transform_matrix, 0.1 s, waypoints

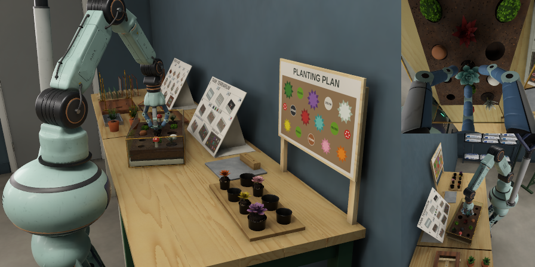R 347 345 126, 0 0 -100, 71 -71 0, 46, tips 0 -30 146, 27 16 146, -27 16 146. Base. Camera 60 -1293 626, 27 91 -32, 95 -30 -4
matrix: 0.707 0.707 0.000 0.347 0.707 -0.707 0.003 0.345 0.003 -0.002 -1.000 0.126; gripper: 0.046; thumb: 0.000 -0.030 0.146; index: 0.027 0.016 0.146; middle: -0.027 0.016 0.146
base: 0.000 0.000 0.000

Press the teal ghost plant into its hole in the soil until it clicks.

matrix: 0.707 0.707 0.002 0.348 0.707 -0.707 0.005 0.345 0.005 -0.002 -1.000 0.107; gripper: 0.032; thumb: 0.000 -0.015 0.141; index: 0.008 0.005 0.139; middle: -0.007 0.005 0.138
